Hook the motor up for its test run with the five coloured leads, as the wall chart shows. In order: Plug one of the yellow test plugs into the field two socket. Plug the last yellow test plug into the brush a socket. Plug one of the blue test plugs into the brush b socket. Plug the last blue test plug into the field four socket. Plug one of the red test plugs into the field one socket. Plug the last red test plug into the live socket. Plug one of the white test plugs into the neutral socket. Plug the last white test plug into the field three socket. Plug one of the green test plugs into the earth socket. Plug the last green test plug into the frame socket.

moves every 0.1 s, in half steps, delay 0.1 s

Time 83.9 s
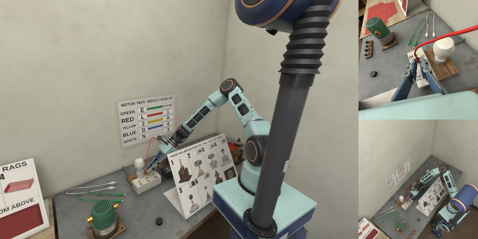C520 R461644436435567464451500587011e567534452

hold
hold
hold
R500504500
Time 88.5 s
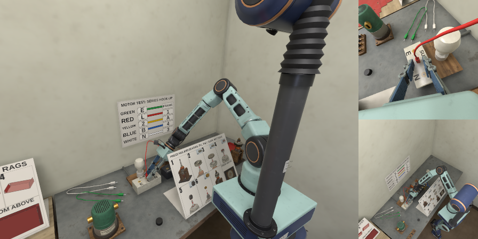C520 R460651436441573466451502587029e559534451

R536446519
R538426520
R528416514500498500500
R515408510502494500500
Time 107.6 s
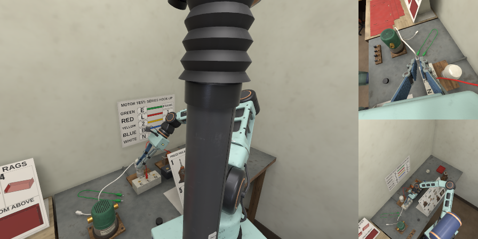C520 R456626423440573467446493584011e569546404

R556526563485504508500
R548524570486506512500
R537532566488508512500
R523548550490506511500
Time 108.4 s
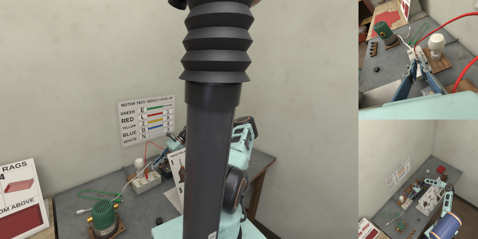C520 R469643443430559461451500587011e572570408

hold
hold
hold
hold
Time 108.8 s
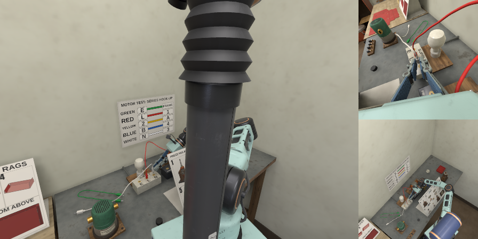C520 R469644443430560461451499587011e572570408

R500502500
R500506500
R500508500
R500508500
R500508500
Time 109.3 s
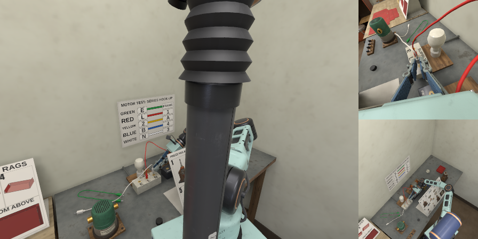C520 R469646443430560461451499587011e572571408

R500510502
R500510502
R500512500
R500512498
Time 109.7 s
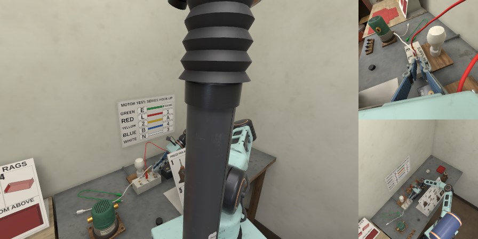C520 R469647443430560461451499587011e571572409

R500516498
R498518498
R498516498500500498500
R498516498
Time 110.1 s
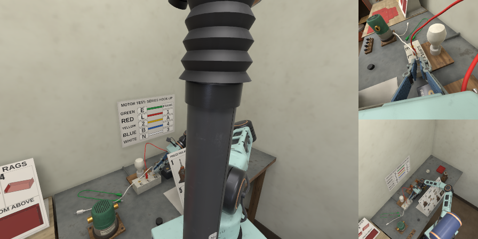C520 R470649443430560461452499587011e571573409

R498518498
R498522498
R498524498
R498528498
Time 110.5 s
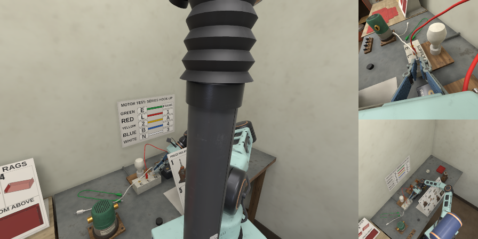C520 R470650443429559462452499587011e571575409

R498528498
R498526498e500516500
R499504504500500500500e502498500
Re498494502
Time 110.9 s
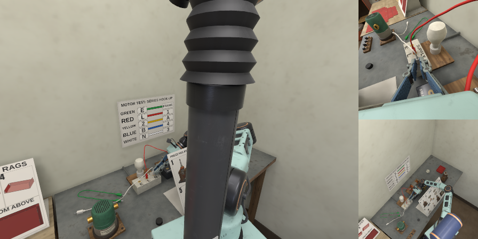C520 R470651443429559462451498587011e571576409

R497504504
hold
hold
hold
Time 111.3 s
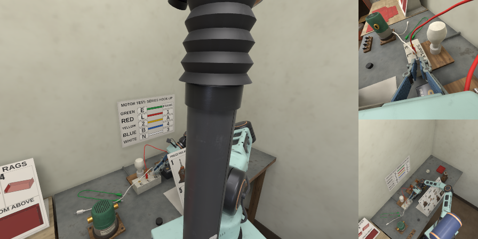C520 R470651443430560461451498587011e571574409

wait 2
Re485472508
Re470444514
Re455420520
Re451430517
Re449438515
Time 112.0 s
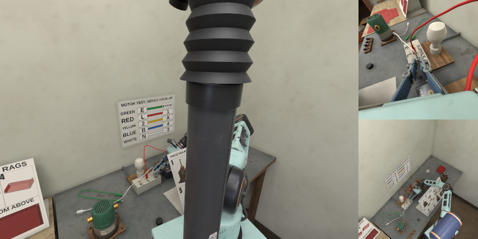C520 R470651443429558461451499587011e566565411

Re435428517
R497504504501500496500e436438511
Re436452511
Re436456507
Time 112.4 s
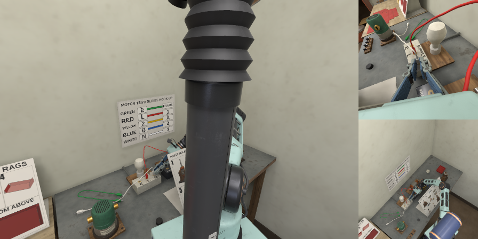C520 R470651443429558461452499587011e556554413

Re434462507
Re433466504
Re445474502
hold
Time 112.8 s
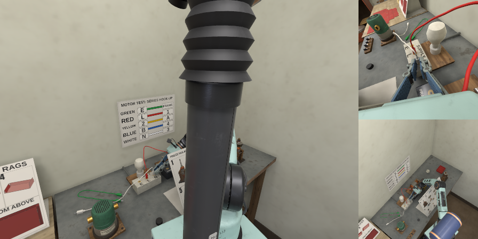C520 R470651443429558461451499587011e543547415

hold
R500500500500500500500
hold
hold
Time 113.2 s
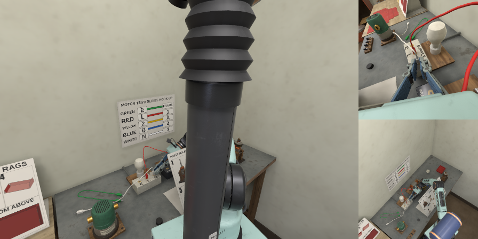C520 R470651443429558461451499587011e540545415

hold
R500500500500500500518
hold
hold
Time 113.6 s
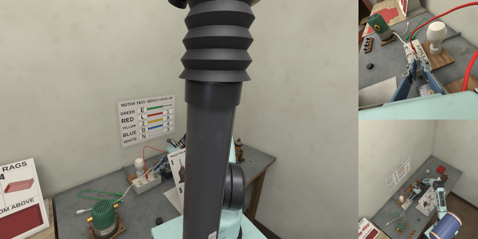C520 R470651443429558461451499587023e540545415

hold
hold
R515486510502502498500
R537466524
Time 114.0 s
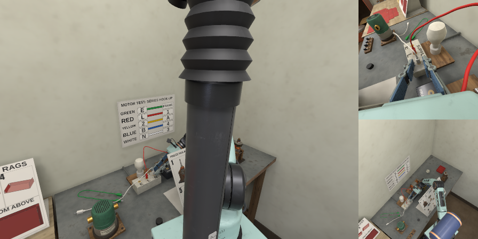C520 R471649444429559462452499588029e540544414

R541442522494504497500
R530424516483508493500
R513426506475512488500
R502438498471516488500
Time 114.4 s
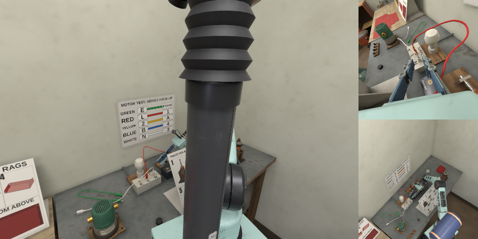C520 R478635448430559460457510590029e541536411

R493446495469518487500
R489450490470516485500
R485454490472516486500
R483458489472518486500
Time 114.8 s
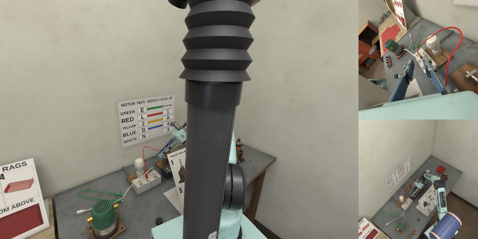C520 R476623446430557457473534590029e537530408

R480458487472518486500
R476460484472518486500
R475460480472518484500
R473458476472518484500
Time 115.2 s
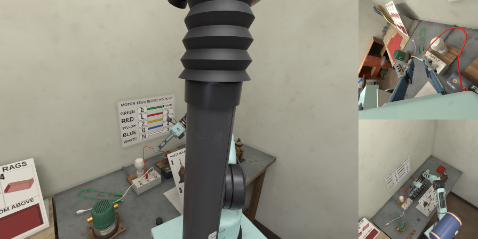C520 R471614443431556455491556583029e533523405

R470460473474520484500
R464462470474520484500
R460466468474520486500
R456470467474520486500
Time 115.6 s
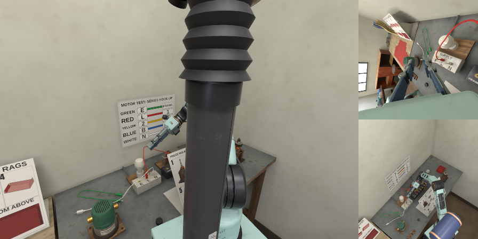C520 R463605436430555454511571570029e528515399

R454476467476520484500
R449480464476522484500
R447488462474522484500
R447496462474522484500
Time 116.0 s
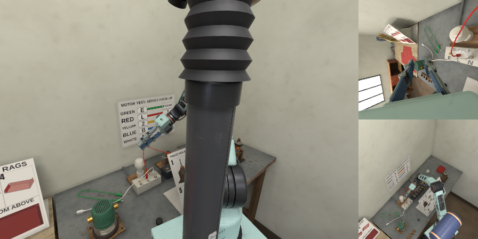C520 R452601428430556455531580551029e523509393

R447502464476522486500e469484479
R447502464476522486500
R447506464476524486500
R450512466476522486500
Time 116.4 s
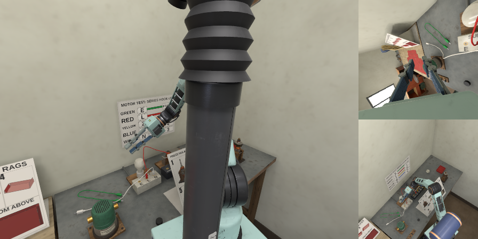C520 R441602421429555457545583532029e518507389

R450516466474522484500
R450520466474522484500
R450524466474522486500
R452528467474522486500
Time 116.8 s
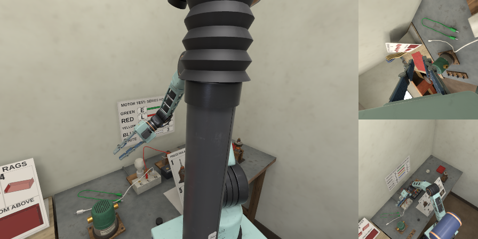C520 R429606413428555458559580503029e511506387

R454534469474522486500
R458538472474520486500
R462542472474520484500
R465542475474522484500
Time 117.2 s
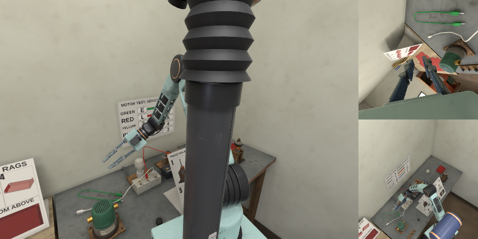C520 R419615406428555458567571477029e505510389

R471542478476522486500
R473544480476520486500
R478544483474522484500
R482540485476522482500
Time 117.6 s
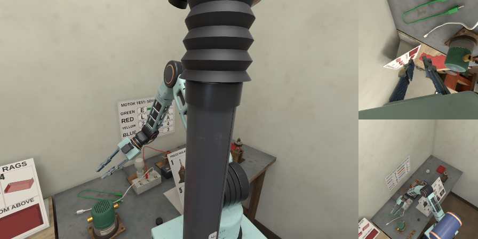C520 R413624401427555459568556453029e499514392

R486536486478524485500
R488532488478524485500
R491530493478524485500
R493528495478526485500
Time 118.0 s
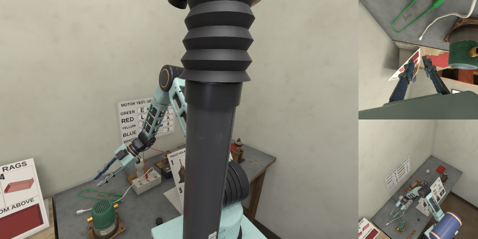C520 R411631399427557462565540435029e496517393

R493528493480526485500
R493528491480526485500
R491528491478526485500
R491528491480528485500
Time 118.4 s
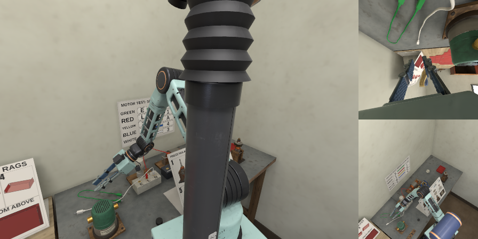C520 R409638397427560468552518416029e493519393

R489532490482528485500
R489538490482524487500
R487544492485518492500
R481546493491514495500
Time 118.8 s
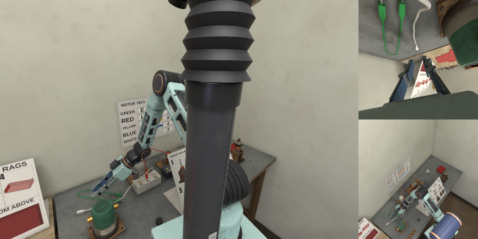C520 R406647395427563472537502407029e490523395

R485532494
R494514497500502498500
hold
hold
